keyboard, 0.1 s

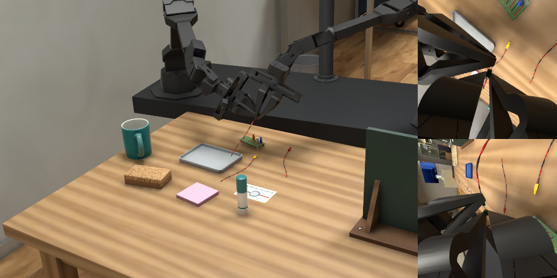R 85 676 1555, 77 50 -40, -57 82 -7, 4. L 88 665 1525, -54 77 -34, 82 41 -40, 6. Camera 791, -3 43 90, 100 7 0

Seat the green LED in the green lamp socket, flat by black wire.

R> s1 x4 L> x6
